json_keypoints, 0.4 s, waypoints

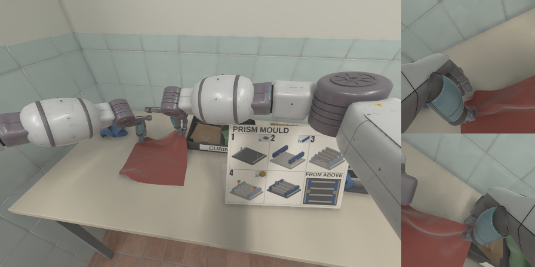R 788 163 106, 0 0 -100, 100 -2 0, 0, tips 21 52 154, 30 67 156, 6 62 154. L 807 377 38, -1 0 -100, -95 -30 1, 36, tips 22 -30 153, 30 -86 154, 6 -86 154. Base. Head 6 40. Camera 211 8 589, 76 7 -64, 10 -100 0
{"right": {"points": [788.0, 162.7, 226.2, 777.5, 162.9, 106.2, 797.5, 162.5, 106.2], "thumb": [21.3, 52.4, 153.5], "index": [30.3, 66.6, 155.9], "middle": [5.6, 61.9, 153.8]}, "left": {"points": [808.5, 376.7, 157.5, 780.6, 368.4, 37.8, 834.1, 385.1, 37.3], "thumb": [21.6, -29.7, 153.3], "index": [29.8, -86.2, 154.4], "middle": [5.9, -86.2, 154.3]}, "base": [0.0, 0.0, 0.000], "head": [0.098, 0.699]}

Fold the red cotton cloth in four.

{"right": {"points": [788.0, 162.6, 226.3, 777.5, 162.8, 106.4, 797.5, 162.4, 106.3], "thumb": [24.6, 80.5, 141.5], "index": [28.7, 45.1, 146.9], "middle": [6.8, 55.0, 150.2]}, "left": {"points": [807.7, 374.5, 143.1, 780.3, 366.4, 23.3, 833.3, 382.9, 23.0], "thumb": [22.0, -30.8, 152.9], "index": [29.8, -86.4, 154.1], "middle": [5.9, -86.4, 154.0]}, "base": [0.1, 0.0, 0.000]}
